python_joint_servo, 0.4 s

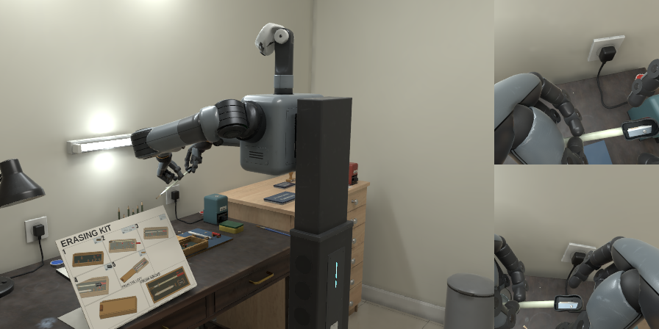R joints 41 45 -50 113 27 -84 91, 607 -104 289, 6 24 -97, 92 -40 -4, 25, tips 17 17 123, 26 75 125, 6 44 74, -13 40 66. L joints 63 39 -69 90 71 -52 82, 617 -41 246, -34 -58 -74, -90 -3 43, 0, tips 17 -37 108, 24 -51 110, 6 -45 63, -14 -43 56. Torso joints 754. Base. Camera -901 1301 696, 64 -75 -19, -76 -65 0
right.servo_j([0.723, 0.790, -0.869, 1.964, 0.473, -1.463, 1.596])
right.gripper.move(0.025)
right.move_thumb(0.017, 0.017, 0.123)
right.move_index(0.026, 0.075, 0.125)
right.move_middle(0.006, 0.044, 0.074)
right.move_ring(-0.013, 0.040, 0.066)
left.servo_j([1.100, 0.687, -1.211, 1.566, 1.243, -0.912, 1.438])
left.gripper.move(0.000)
left.move_thumb(0.017, -0.037, 0.108)
left.move_index(0.024, -0.051, 0.110)
left.move_middle(0.006, -0.045, 0.063)
left.move_ring(-0.014, -0.043, 0.056)
torso.move(0.754)
base.move(0.000, 0.000, 0.000)

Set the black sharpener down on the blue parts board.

right.servo_j([0.706, 0.832, -1.002, 2.016, 0.183, -1.388, 1.603])
right.move_thumb(0.017, 0.018, 0.123)
right.move_index(0.027, 0.075, 0.125)
right.move_middle(0.006, 0.043, 0.074)
left.servo_j([1.099, 0.685, -1.212, 1.562, 1.243, -0.910, 1.436])
left.move_thumb(0.025, -0.059, 0.097)
left.move_index(0.023, -0.027, 0.084)
left.move_ring(-0.013, -0.043, 0.056)
torso.move(0.755)
